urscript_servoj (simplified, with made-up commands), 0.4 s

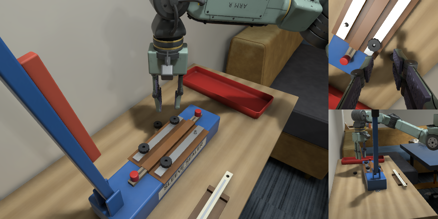R joints 37 110 -80 94 -69 98 -75, 721 117 124, 1 0 -100, 70 71 1, 34. Torso joints 539. Base. Camera 394 417 461, 58 -51 -63, -67 -74 -2
servoj([0.6480, 1.9229, -1.3962, 1.6411, -1.2082, 1.7033, -1.3158])
rq_move(183)
set_torso([0.539])
set_base([0.000, 0.000, 0.0000])

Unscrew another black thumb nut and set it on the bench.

servoj([0.6979, 1.9559, -1.4236, 1.7535, -1.1616, 1.6322, -0.9743])
set_base([0.000, 0.000, 0.0001])
